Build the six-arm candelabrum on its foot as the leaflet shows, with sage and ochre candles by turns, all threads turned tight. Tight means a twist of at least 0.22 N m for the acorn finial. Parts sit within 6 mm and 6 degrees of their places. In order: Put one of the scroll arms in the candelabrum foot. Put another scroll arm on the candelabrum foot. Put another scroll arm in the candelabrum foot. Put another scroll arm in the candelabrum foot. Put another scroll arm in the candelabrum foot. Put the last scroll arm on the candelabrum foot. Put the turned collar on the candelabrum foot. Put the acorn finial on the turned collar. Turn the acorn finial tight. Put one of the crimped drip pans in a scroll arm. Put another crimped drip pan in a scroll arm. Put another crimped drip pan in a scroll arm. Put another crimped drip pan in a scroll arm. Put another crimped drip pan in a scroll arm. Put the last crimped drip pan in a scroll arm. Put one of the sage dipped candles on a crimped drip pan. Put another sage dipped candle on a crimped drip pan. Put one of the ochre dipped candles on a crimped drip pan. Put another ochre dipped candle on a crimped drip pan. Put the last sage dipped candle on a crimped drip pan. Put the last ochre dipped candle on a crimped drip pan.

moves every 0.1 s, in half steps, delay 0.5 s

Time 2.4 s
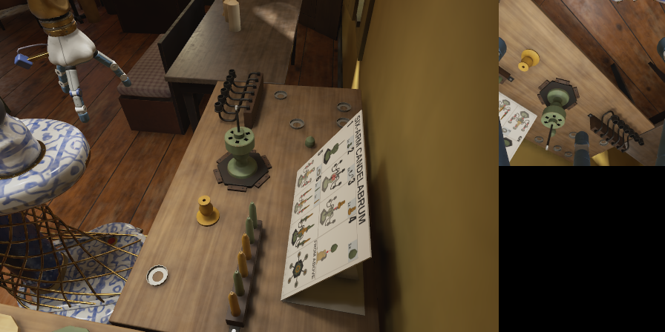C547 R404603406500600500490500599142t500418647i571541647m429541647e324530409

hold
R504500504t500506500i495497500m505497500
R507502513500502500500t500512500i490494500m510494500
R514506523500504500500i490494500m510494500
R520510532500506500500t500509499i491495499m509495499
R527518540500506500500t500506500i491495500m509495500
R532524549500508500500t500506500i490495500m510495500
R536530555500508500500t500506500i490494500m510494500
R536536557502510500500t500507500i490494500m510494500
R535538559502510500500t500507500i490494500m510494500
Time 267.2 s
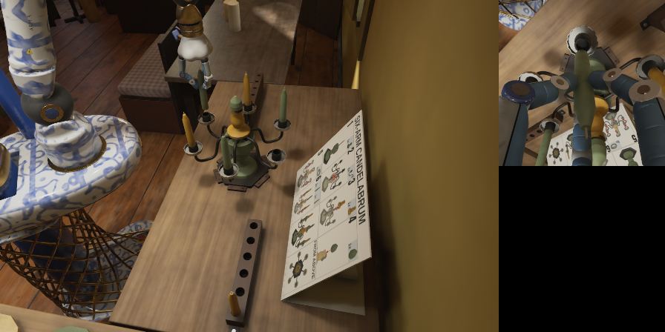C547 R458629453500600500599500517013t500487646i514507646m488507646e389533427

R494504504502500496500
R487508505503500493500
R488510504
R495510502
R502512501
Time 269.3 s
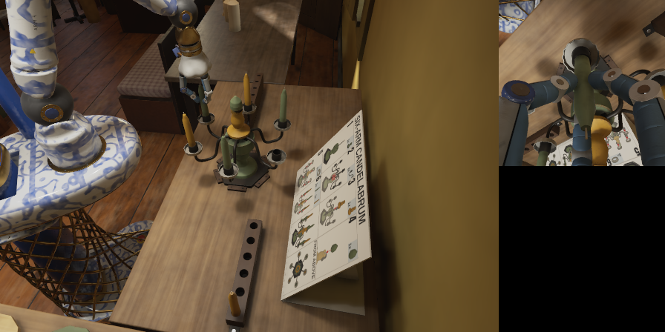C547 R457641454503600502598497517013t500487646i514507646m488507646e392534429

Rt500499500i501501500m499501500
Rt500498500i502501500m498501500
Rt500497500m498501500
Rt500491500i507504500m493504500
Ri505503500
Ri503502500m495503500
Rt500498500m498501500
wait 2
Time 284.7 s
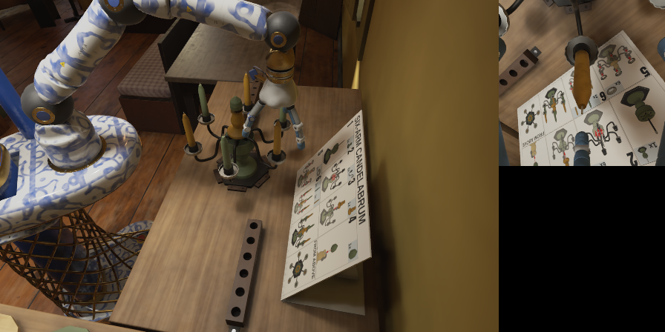C547 R510633408498600502598501517142t500418647i571541647m429541647e433559424

R406488455
R404494454
R404498454
R404500454
R404502454497500501500
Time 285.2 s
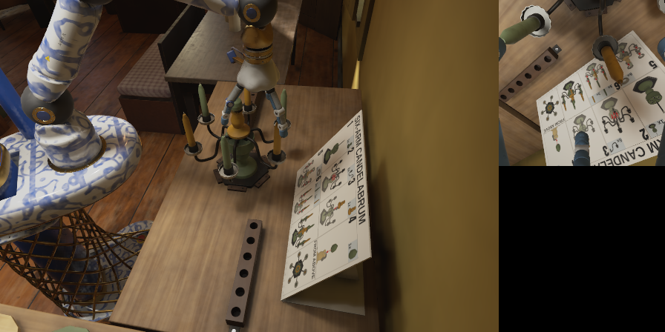C547 R496619402499600502599501517142t500418647i571541647m429541647e420547422

R404504454
R404504454
R404506454
R404508454500500500500
R406508455
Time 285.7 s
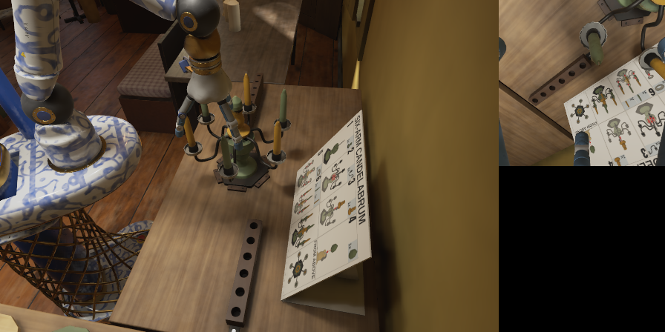C547 R471618390499600501598500517142t500418647i571541647m429541647e399535418

R410508456
R428506464
R450504475497500503500
R473502487
hold
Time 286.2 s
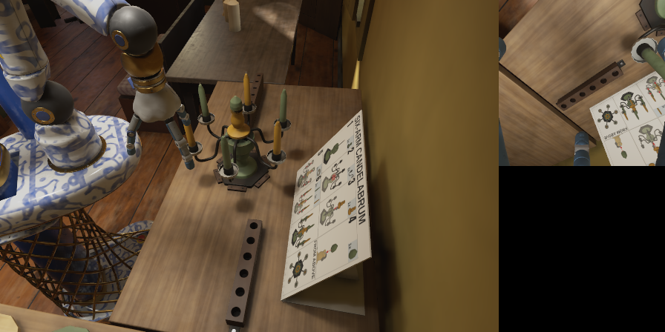C547 R446620379500600501598499517142t500418647i571541647m429541647e378530412

hold
hold
hold
hold
hold
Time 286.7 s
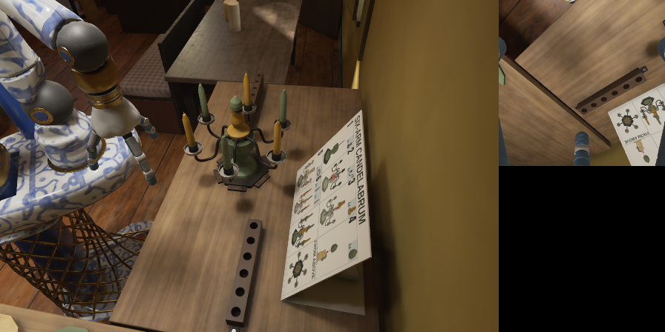C547 R430621372500600500598500518142t500418647i571541647m429541647e364530410

hold
hold
hold
hold
hold
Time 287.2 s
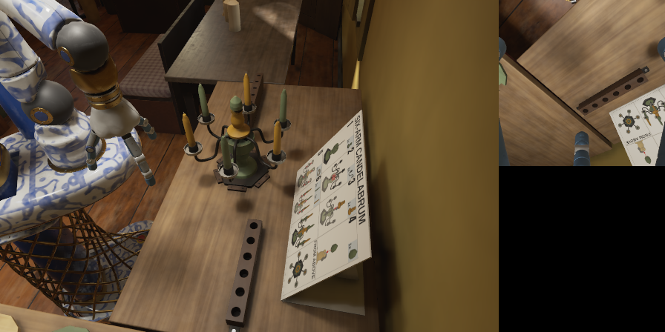C547 R430621372500600500598500518142t500418647i571541647m429541647e365530410

hold
hold
hold
hold
hold
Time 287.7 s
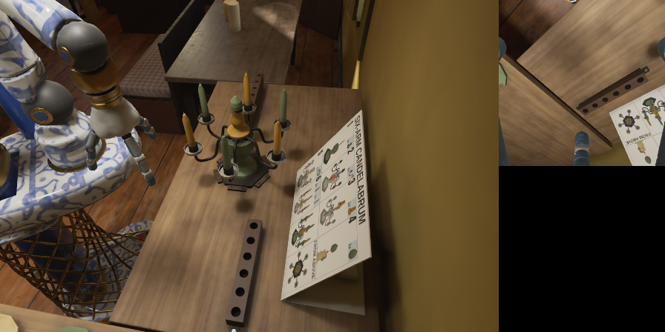C547 R430621372500600500598500518142t500418647i571541647m429541647e365530410

done
